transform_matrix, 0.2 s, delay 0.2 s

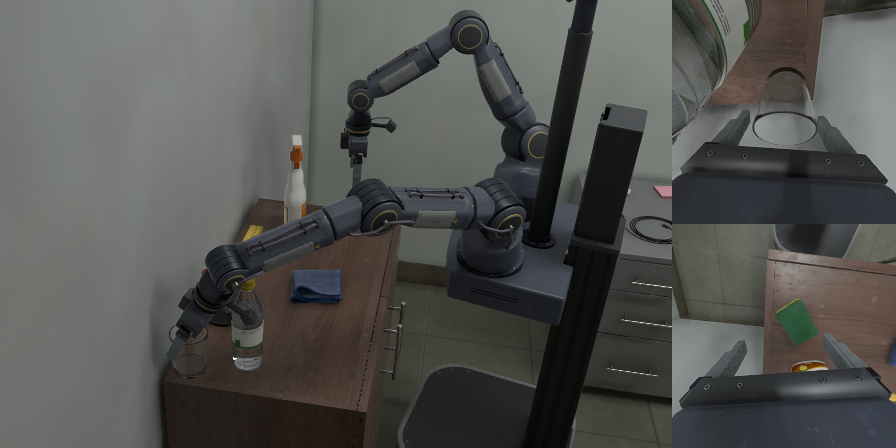R 483 -49 141, 0 0 -100, -41 91 0, 110. L 566 688 76, 43 2 -90, -4 100 0, 96. Camera -158 1779 1124, 30 -81 -51, -92 -38 5
right matrix: -0.913 -0.409 -0.003 0.483 -0.409 0.913 0.002 -0.049 0.002 0.003 -1.000 0.141; gripper: 0.110
left matrix: -0.900 -0.035 0.435 0.566 -0.031 0.999 0.018 0.688 -0.435 0.003 -0.900 0.076; gripper: 0.096

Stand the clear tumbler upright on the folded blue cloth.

left matrix: -0.898 -0.036 0.438 0.565 -0.031 0.999 0.018 0.688 -0.438 0.003 -0.899 0.077; gripper: 0.086
